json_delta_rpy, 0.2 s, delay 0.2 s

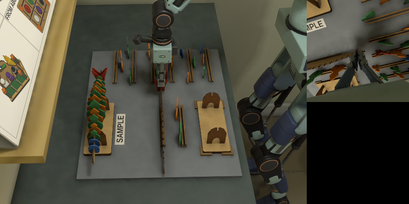R 544 69 79, 1 -1 -100, -8 -100 1, 3. Base. Camera 672 1150 1097, -6 -69 -72, -99 10 -1

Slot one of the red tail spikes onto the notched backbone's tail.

{"arm": {"grip": 0.14}}
